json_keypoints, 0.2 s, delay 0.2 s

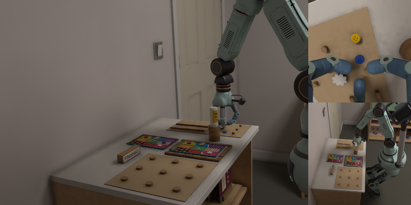R 300 -136 835, 0 0 -100, 83 56 0, 24, tips 0 -20 133, 17 10 132, -17 10 133. Base. Camera 51 1199 1253, 38 -90 -22, -93 -37 -7
{"arm": {"points": [300.0, -136.0, 955.4, 281.5, -148.5, 835.4, 317.9, -123.8, 835.3], "thumb": [0.0, -20.2, 132.8], "index": [17.5, 9.9, 132.4], "middle": [-17.2, 9.8, 132.9]}, "base": [0.0, 0.0, 0.000]}

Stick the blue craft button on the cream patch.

{"arm": {"points": [298.7, -136.2, 936.7, 280.0, -148.6, 816.8, 317.2, -124.3, 816.7], "thumb": [0.0, -20.7, 132.5], "index": [17.5, 9.5, 131.6], "middle": [-17.8, 10.3, 132.5]}, "base": [0.0, 0.2, 0.000]}
